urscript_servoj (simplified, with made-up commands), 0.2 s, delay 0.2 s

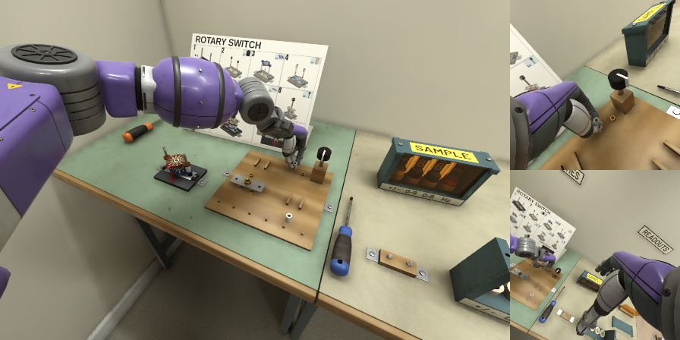R joints 158 28 -64 99 -86 115 -108, 415 -64 424, 0 0 -100, 100 0 0, 96, tips 15 -12 123, 21 106 124, 4 106 125, -13 107 122. L joints 126 43 -108 89 82 -38 34, 625 126 23, -6 -16 -99, -94 35 0, 0, tips 15 -37 124, 16 -59 125, 6 -44 72, -10 -40 64. Torso joints 365. Base. Head 25 42. Camera 181 35 393, 67 31 -67, 42 -91 0
right: servoj([2.7628, 0.4900, -1.1252, 1.7214, -1.4937, 2.0129, -1.8935])
right: rq_move(0)
right: set_thumb([0.015, -0.012, 0.123])
right: set_index([0.021, 0.106, 0.124])
right: set_middle([0.004, 0.106, 0.125])
right: set_ring([-0.013, 0.107, 0.122])
left: servoj([2.1956, 0.7490, -1.8800, 1.5510, 1.4384, -0.6717, 0.5962])
left: rq_move(255)
left: set_thumb([0.015, -0.037, 0.124])
left: set_index([0.016, -0.059, 0.125])
left: set_middle([0.006, -0.044, 0.072])
left: set_ring([-0.010, -0.040, 0.064])
set_torso([0.365])
set_base([0.000, 0.000, 0.0000])
set_head([0.4357, 0.7339])

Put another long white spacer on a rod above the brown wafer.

right: servoj([2.7637, 0.4886, -1.1252, 1.7213, -1.4933, 2.0133, -1.8921])
left: servoj([2.2570, 0.8645, -1.8403, 1.6307, 1.5105, -0.7492, 0.5120])
left: set_thumb([0.016, -0.046, 0.121])
left: set_index([0.018, -0.050, 0.121])
left: set_middle([0.006, -0.044, 0.067])
left: set_ring([-0.010, -0.040, 0.060])
set_base([0.000, 0.000, -0.0004])
